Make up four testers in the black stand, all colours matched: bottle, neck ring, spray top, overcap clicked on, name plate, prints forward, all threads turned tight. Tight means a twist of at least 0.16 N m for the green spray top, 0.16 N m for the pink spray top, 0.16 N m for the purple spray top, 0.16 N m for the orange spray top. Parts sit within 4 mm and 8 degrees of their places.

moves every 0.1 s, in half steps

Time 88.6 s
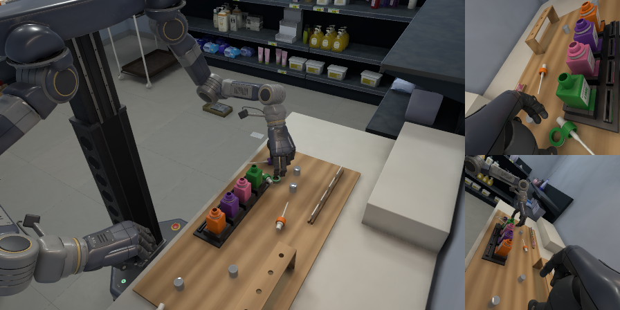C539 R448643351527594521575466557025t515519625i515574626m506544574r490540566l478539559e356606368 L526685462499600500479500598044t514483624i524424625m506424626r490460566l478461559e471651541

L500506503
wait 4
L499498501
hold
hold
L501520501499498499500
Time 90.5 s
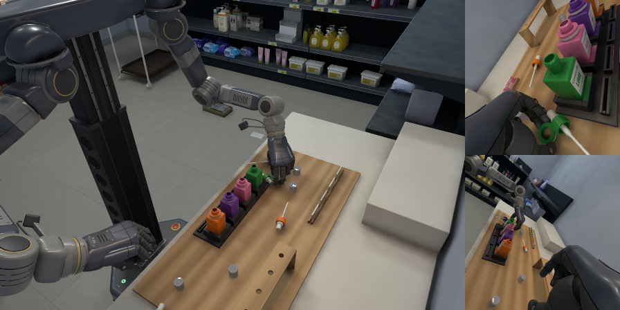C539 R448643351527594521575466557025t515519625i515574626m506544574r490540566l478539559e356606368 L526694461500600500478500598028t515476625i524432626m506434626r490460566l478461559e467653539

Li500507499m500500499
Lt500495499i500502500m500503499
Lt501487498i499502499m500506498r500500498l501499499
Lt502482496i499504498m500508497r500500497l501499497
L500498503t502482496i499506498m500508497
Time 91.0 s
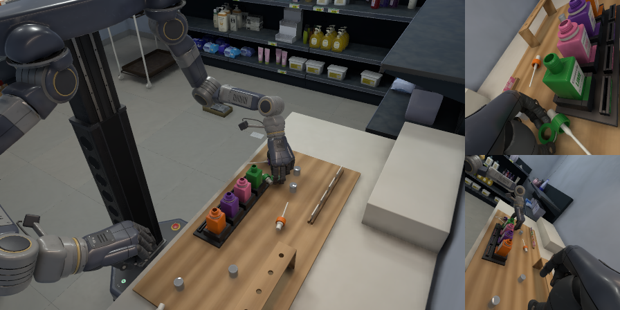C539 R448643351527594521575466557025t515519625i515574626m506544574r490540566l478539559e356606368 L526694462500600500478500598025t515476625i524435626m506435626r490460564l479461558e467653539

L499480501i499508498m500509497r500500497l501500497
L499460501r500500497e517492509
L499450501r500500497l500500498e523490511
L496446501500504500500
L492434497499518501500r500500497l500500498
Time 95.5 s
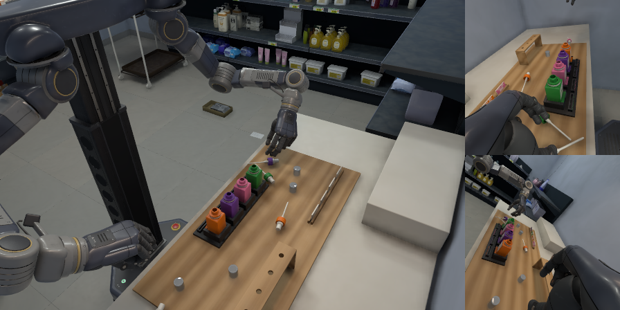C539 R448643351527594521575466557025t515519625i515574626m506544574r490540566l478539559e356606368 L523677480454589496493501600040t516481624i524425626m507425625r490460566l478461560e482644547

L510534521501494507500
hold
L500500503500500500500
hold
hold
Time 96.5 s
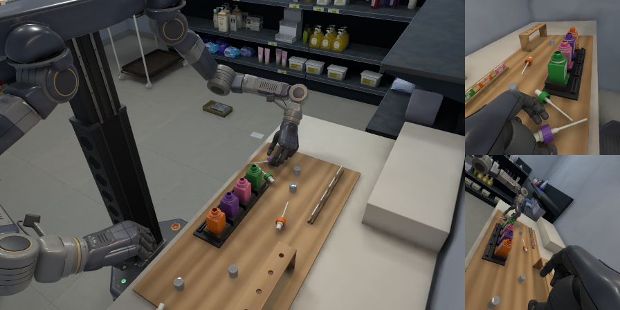C539 R448643351527594521575466557025t515519625i515574626m506544574r490540566l478539559e356606368 L524692483450587494488500599039t515480624i524427626m507426625r490460566l478461560e480645545

Li500506500m500504501
Lt500497500i500504500m500504500
Lt500497500i500504500m500505500
Lt500497500i500505500m500506500
Lt500496500i500504500m500505500
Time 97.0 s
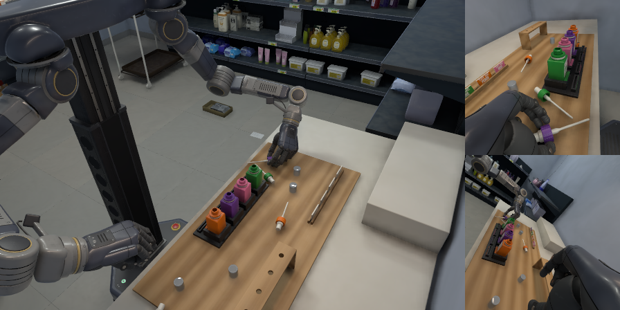C539 R448643351527594521575466557025t515519625i515574626m506544574r490540566l478539559e356606368 L524693483451587494488500599026t515475624i524435625m506434625r490460566l478461560e480646545

Li500504500m500505500
Lt500501500i500501500m500501500
L499500501t501494498i500503499m500503498r500500499l501500499
Lt501487497i499505498m499506497r500500497l501500497
Lt502482496i499507498m499508497
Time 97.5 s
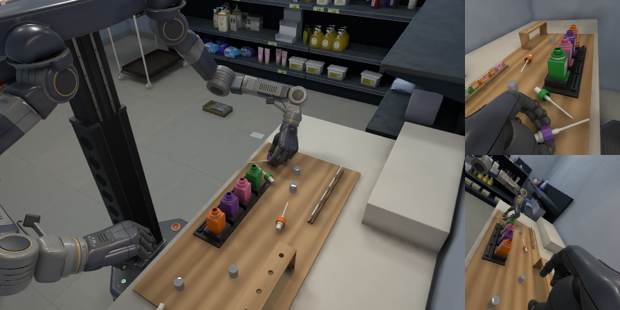C539 R448643351527594521575466557025t515519625i515574626m506544574r490540566l478539559e356606368 L524693483451587494488500599022t515474624i524438625m506436625r490460565l479461559e480646545

L499494501t501483496r500500497l501500497
L499472501i499508498m500508497r500500497l501500497
L499448499500502497500m500509497r500500497e508490511
L489432486502508487500r500500497l500500498e507492513
L476428473502516476500r500500497l500500498
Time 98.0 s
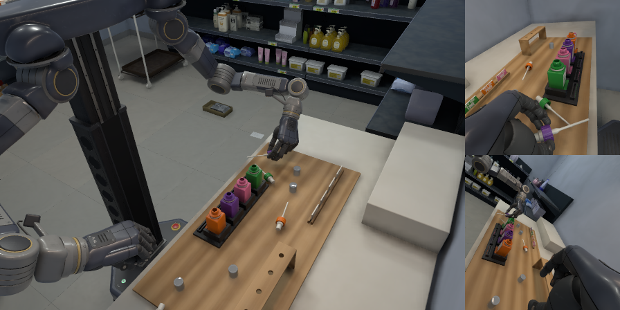C539 R448643351527594521575466557025t515519625i515574626m506544574r490540566l478539559e356606368 L524685482453588495489499599021t515473624i524438625m506436625r490460561l480461555e480645547

L466432457499522465500
L457438445497528455500
L447444432495534446500r500499499l500499499
L441446423491536442500e500504489
L436448418483538438500e500504486
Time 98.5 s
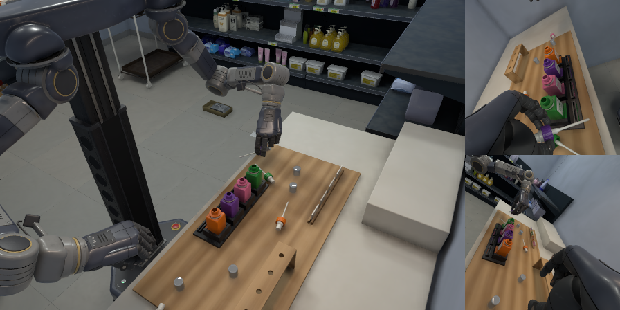C539 R448643351527594521575466557025t515519625i515574626m506544574r490540566l478539559e356606368 L513667465499600501518499598021t515473624i524438625m506436626r491460558l479460552e479646545

L431452413479542436500r499499499l500499499
L434456416475540440500
L438458420471538445500
L441462423466538449500r500499499l500499499
L444464426465536453500
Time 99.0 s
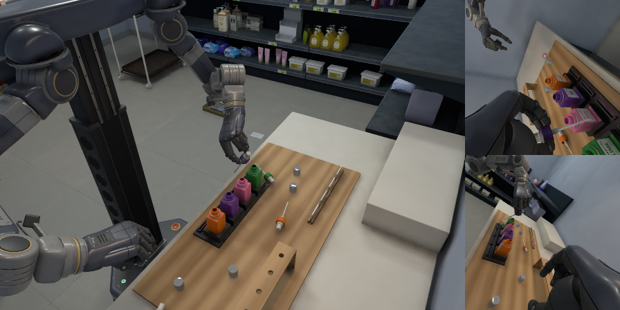C539 R448643351527594521575466557025t515519625i515574626m506544574r490540566l478539559e356606368 L498654439548583470554500584021t515473624i524438625m506436626r490459557l478459551e476649540

L447464429464536454500e480510494
L452470435464532460500r500498499e484506501
L466486455470524473500e486506506
L482502476483514486500e489504508
L494506491492506494500
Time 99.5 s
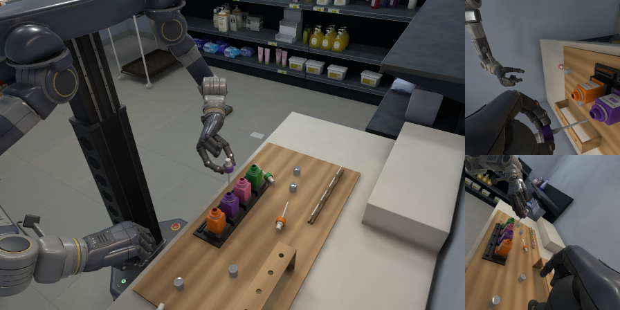C539 R448643351527594521575466557025t515519625i515574626m506544574r490540566l478539559e356606368 L488647423558554439573500569021t515473624i524438625m506436626r490457556l478458551e472651539

hold
hold
hold
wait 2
L500500506
hold
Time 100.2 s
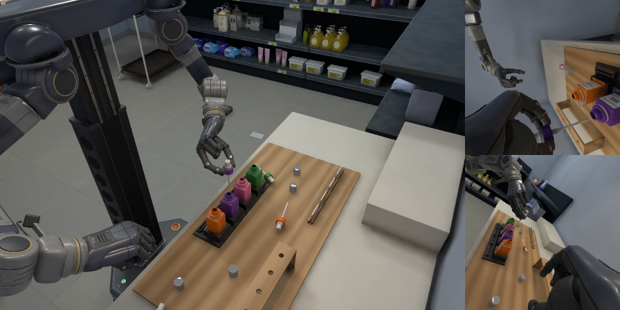C539 R448643351527594521575466557025t515519625i515574626m506544574r490540566l478539559e356606368 L488648422558552437574501568021t515473624i524438625m506436626r490457555l478458551e472651540

hold
hold
L494510503493500496500
L492524500486500494500t500485495m500509496
L493542501489500497500
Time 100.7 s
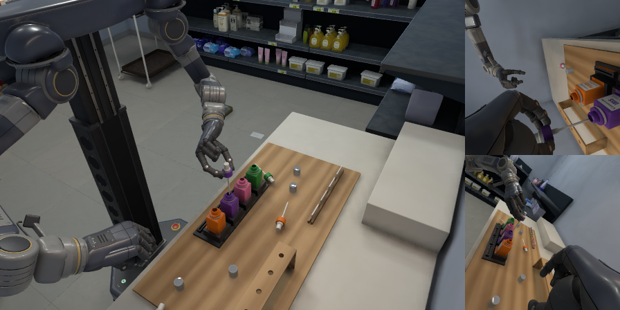C539 R448643351527594521575466557025t515519625i515574626m506544574r490540566l478539559e356606368 L487651422559546434574503568021t515473624i524438625m507436625r490457555l478458551e468652543

L496556504
L501562504
L501560504
L500548503e501496510
L497534503
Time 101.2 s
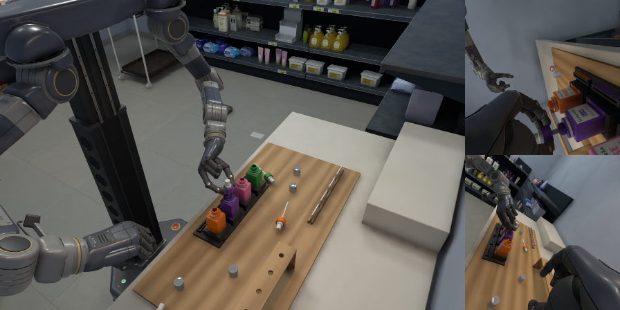C539 R448643351527594521575466557025t515519625i515574626m506544574r490540566l478539559e356606368 L487666422559546434574503568021t515473624i524438625m507436625r490457555l478458551e469649549

L499526504
L500522503
L500512503
hold
hold
hold
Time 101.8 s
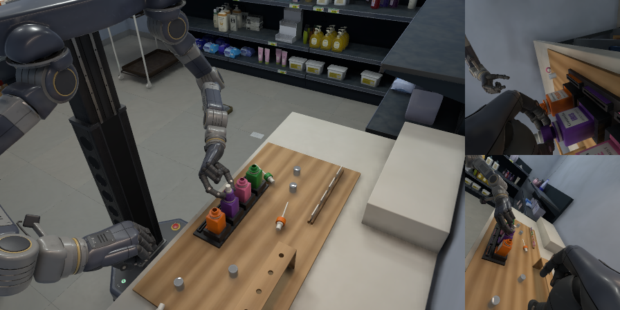C539 R448643351527594521575466557025t515519625i515574626m506544574r490540566l478539559e356606368 L487670422559546434574503568021t515473624i524438625m507436625r490457555l478458551e470649549

hold
hold
L499498501
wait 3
Lt501492499i499504499m499504499
Lt499500500i500501500m500501500
Lt500501500i500498500m500499500
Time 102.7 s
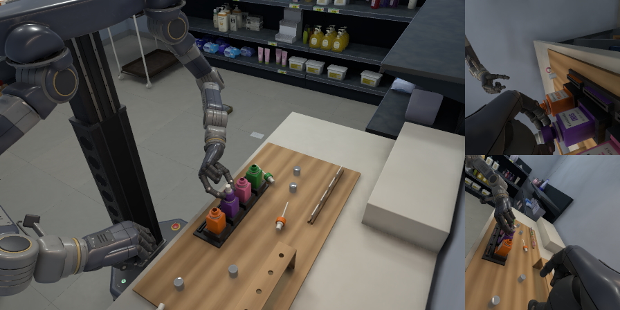C539 R448643351527594521575466557025t515519625i515574626m506544574r490540566l478539559e356606368 L487670422559546434574503568022t514474624i524438625m506436626r490457555l478458551e469649549

Lt500502500i500497500m500497500
Lt500503500i500496500m500496500
Lt500505500i500492500m500493500r500501502l500501501
Li500493500r500504504l501502505
Lt501502500r500501505l500501504
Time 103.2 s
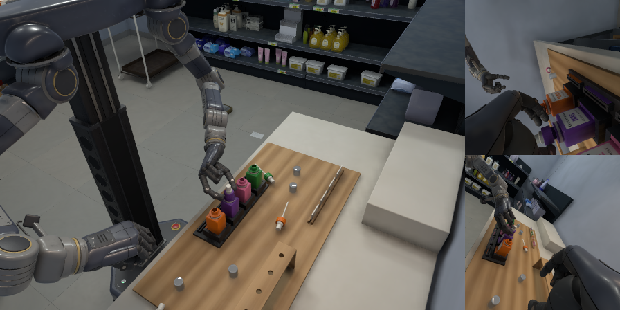C539 R448643351527594521575466557025t515519625i515574626m506544574r490540566l478539559e356606368 L487670422559546434574503568036t514480624i524429625m507428626r490459558l478460553e469649549

Lt501499500i500498500r500501503l501502504
Lr500499505l500501504
L501496501504500504500l501501504
L501494501515500513500
L501494499527500521500r500500502
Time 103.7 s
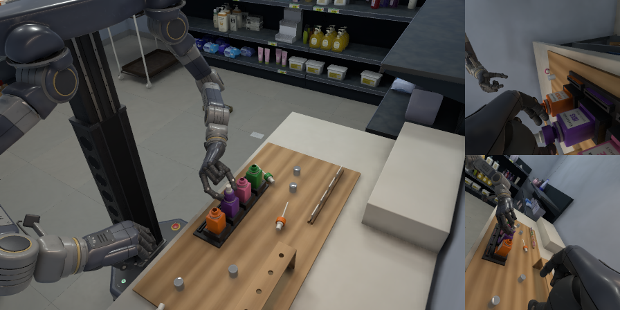C539 R448643351527594521575466557025t515519625i515574626m506544574r490540566l478539559e356606368 L487670422556555438573503568036t515479624i524428625m507428626r490459564l479461559e469650547

L504494499537502529500l500500501
L506496500542502534500r500501501
L507494499545500537500r500501501
L509492494546500539500
L510492493548500540500
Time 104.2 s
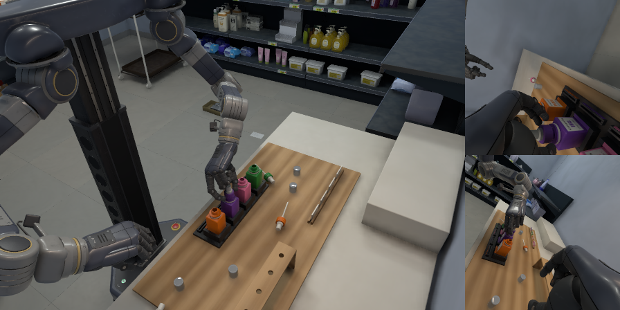C539 R448643351527594521575466557025t515519625i515574626m506544574r490540566l478539559e356606368 L488670422528590468574501568036t515479624i524428625m507428626r490460566l479461560e486646529

L510492493548500540500e583434421
L507494493548500540500
L506494494541494536500i500501500m500502499
L503496497521476521500t500495500i500503500m499504499r500500499l500499499
L500500503506452506500t500500501i500501500m500501500r499500500l500499500
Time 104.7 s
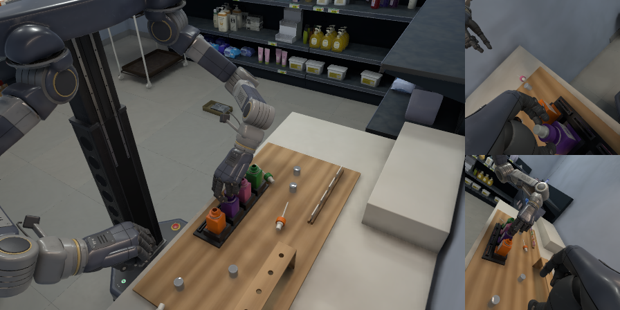C539 R448643351527594521575466557025t515519625i515574626m506544574r490540566l478539559e355606368 L489670421500600501564500577031t515476624i524430625m506430625r490460566l479461559e500633512

L499500507500428500500t500500501
L499498504499410499500i500499500r500500501l500500501
L499498501499404499500m500499500
L499500501499404499500e456538510
L500500500499402499500
